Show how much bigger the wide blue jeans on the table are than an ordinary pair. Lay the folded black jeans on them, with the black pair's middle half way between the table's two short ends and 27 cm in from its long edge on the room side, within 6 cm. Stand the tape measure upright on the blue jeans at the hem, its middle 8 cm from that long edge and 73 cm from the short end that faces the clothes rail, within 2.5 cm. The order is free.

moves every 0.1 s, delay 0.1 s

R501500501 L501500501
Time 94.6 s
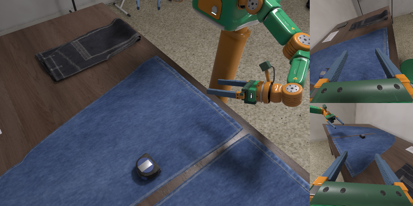C549 R495634504504526404400496495080e533648571 L552648396419534548557528577080e620620414

hold
L500499501e501492499
Le501487498
hold
L501500501e499492497
Le499492498
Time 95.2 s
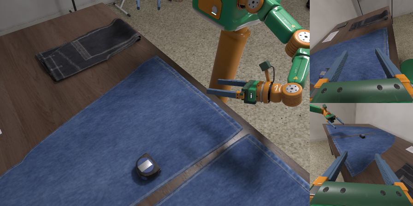C549 R495634504504526404400496495080e533648571 L552648396419534548557528577080e620617413

hold
Le500495499
hold
Le500494498
hold
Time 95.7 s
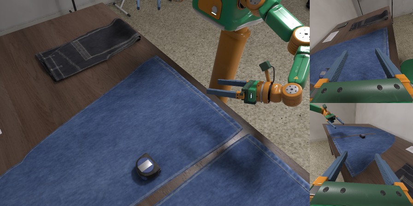C549 R495634504504526404400496495080e533649571 L552648396419534548557528577080e619613413

R500499500 L500500500
R500498498500500498500 L498500499500498500500
R500497494501500496500 L495499497501496500500
R500494489501500494500 L492498494502494500500
R500492484501499492500 L489497490502491501500
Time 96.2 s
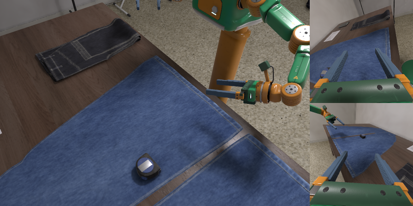C549 R495634503505527404400499495080e531648572 L551648395418533546555528579080e619613412

R500489479502499489500 L485497486503488501500
R500486475502499486500 L482496483503485501500
R500484471502499485500 L479495481503484501500
R500483470502499484500 L478495480504483501500
R500483469502499483500 L478495480504482502500
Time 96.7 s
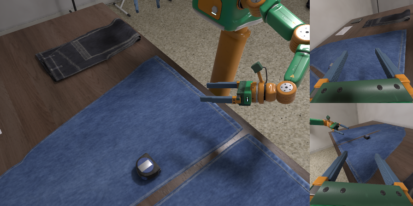C549 R495628490513530406402521494080e519640573 L542646387409530528535524591080e620613413

R500483469502499483500 L478495479504482502500
R499483470502500483500e471478484 L479495479504482501500
R498483470502500483500e473488474 L479495479504482501500
R499482469502500484500e475495467 L479495479504482501500
R500482469503499484500 L479495479503482502500e493499496
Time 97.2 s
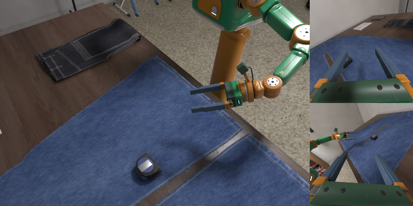C549 R494619473524531408414551494080e502627566 L530644375404527499503516599080e620613413

R500482469503499483500 L480496480503482502500
R500482469503499483500 L481496480504482501500
R500482469503499484500 L481496480504482501500
R500482470502500485500 L480495480504482501500
R500484472502500485500 L480495480504483501500
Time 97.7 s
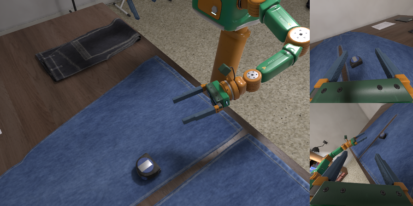C549 R494610455535528411434575497080e492623545 L519642363408526469471509595080e614613410

R500486476502500487500 L481494481503483502500
R501488481501500490500 L483495483503484501500
R501491487501500492500 L486496485503486501500
R501494492500500494500 L489496488502488501500
R501496496500500497500 L492497492501491500500
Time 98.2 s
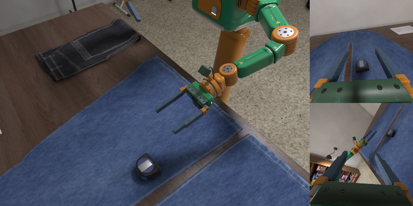C549 R494603443541524412451587501080e491618531 L509640352420527446444502583080e601609407

L495498496501494500500
L497498498
R501500501
hold
hold
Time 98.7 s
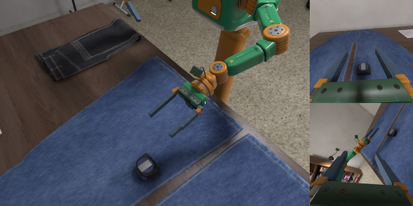C549 R494603441542523412454589501080e491618530 L506639349426528439436500577080e595608407

hold
hold
L501499502
R501500503 L501499503
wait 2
R501499502
hold
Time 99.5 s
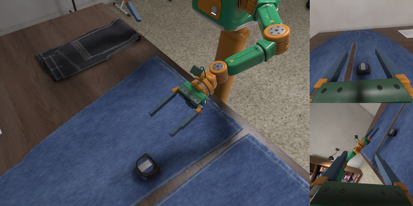C549 R494603442542523412454589501080e491618530 L506639350426528439436500577080e595608407

L501499502
R501503501 L501501502
R501508501e500509498 L501507501e497507500
R501514502e500515497 L501514501e497514500
R500519502e500519498 L500519501e497519500
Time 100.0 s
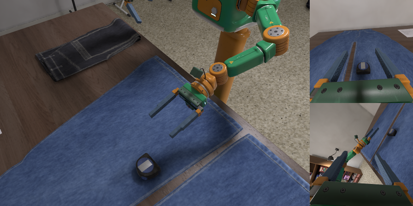C549 R494605442542523412454589501080e491619530 L506642350426528439436500577080e595609407

R501524501e501522499 L500523501e497523500
R501522501e501521500 L501521502e497522500
R501519501e500518499 L501519502e498519500
R501519502e500519499 L501518502e497520500
R500518502e500518498 L500518501e497519500
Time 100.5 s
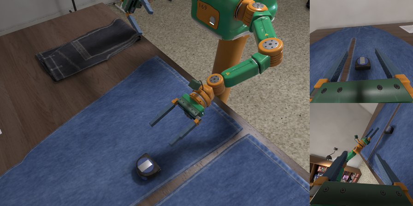C549 R494617442542523412454589501080e491630530 L506653350426528439436500577080e595620407

R500517501e500517498 L500517501e497518500
R501519501e500518499 L501518502e498519500
R501519502e500519499 L501518502e498520500
R501518502e500519498 L501517501e498519500
R501518501e500519498 L501518501e498520500
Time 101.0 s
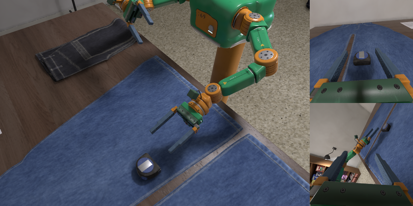C549 R494627442542523412454589501080e491641530 L506664350426528439436500577080e595630407

R501519501e500519499 L500519501e498520500
R501519501e500519499 L500519501e497520500
R500520501e500520499 L501519502e498520500
R500521502e500521498 L501520502e498521500
R501520502e500521499 L501520501e498522500
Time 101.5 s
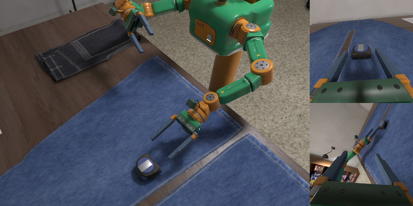C549 R494639442542523412454589501080e491654530 L506676350426528439436500577080e595643407

R501519501e500520498 L500518501e498521500
R501515501e500517497 L500514501e498518500
R501509501e500511498 L501509501e498511500
Le498505500
hold
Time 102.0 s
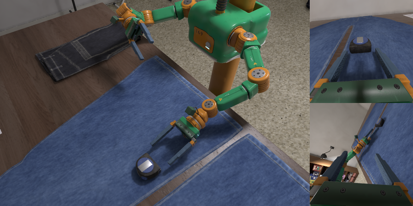C549 R494646442542523412454589501080e491661530 L506682350426528439436500577080e595651407

hold
hold
L500500501
L498501499
L495503496
L492505493
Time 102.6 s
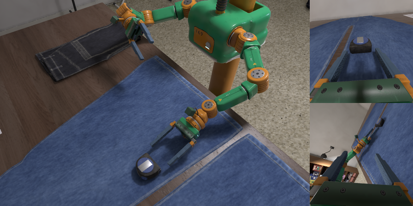C549 R494646442542523412454589501080e491661530 L505683348426527439437500577080e593651407

L490506491
L491505492
L494504495
L498502498500500500500
hold
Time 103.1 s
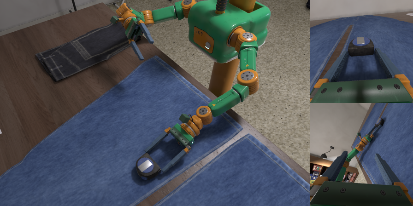C549 R494646442542523412454589501080e491661530 L501686344426528439437500577080e587654408

hold
hold
L499500499
L496500497
L491500495
L490501492
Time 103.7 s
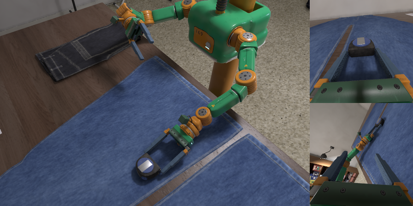C549 R494646442542523412454589501080e491661530 L500686343426528439437500577080e585655409

L492501494
L494500496
hold
hold
hold
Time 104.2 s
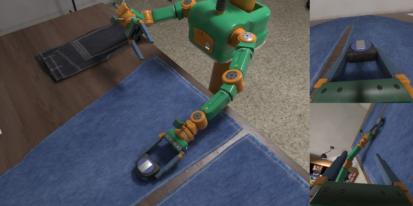C549 R494646442542523412454589501080e491661530 L496686340425528439437500578080e575657412

L502499502500500500460
L501499502500500500460
L501499502500500500460
L501499502500500500490
L501499502500500500490
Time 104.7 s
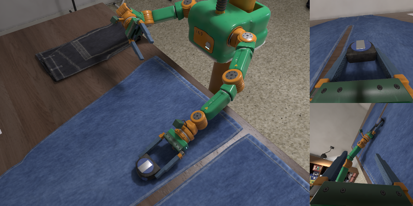C549 R494646442542523412454589501080e491661530 L496686340426528439437500578078e575657412

L501499502500500500490
hold
hold
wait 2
L502497503
L504494504
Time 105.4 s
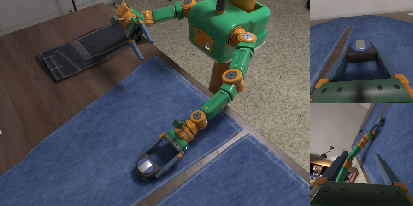C549 R494646442542523412454589501080e491661530 L496686340426528439437500577078e576656412

L507489507499501501500
L508484511
L509480517499503502500
L509478523499505503500
L508477529498508504500
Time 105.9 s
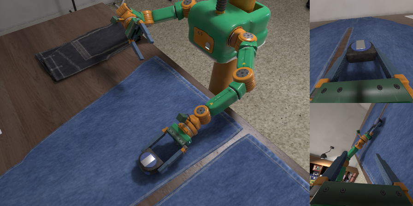C549 R494646442542523412454589501080e491661530 L499680345424526441439500579078e588649408

L506478535497510505500
L504479541497513507500
L503480546497515508500
L502481548496516508500
L502482549496516508500
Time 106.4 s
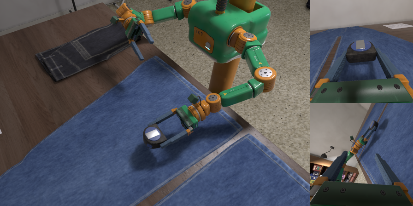C549 R494646442542523412454589501080e491661530 L502670366410515458457498590078e604652408

L502482550496516509500
L502482551496517509500
L502483550496517508500
L503483550496516508500
L503483550496516509500
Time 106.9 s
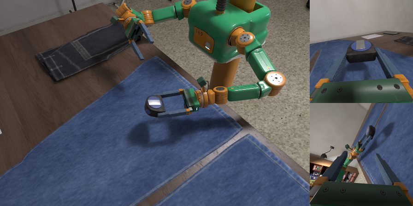C549 R494646442542523412454589501080e491661530 L502661392401499486486500599078e613661411

L504483549496516509500
L505485544496515508500
L505486540497513507500
L504489534498511506500
L503491527498509505500
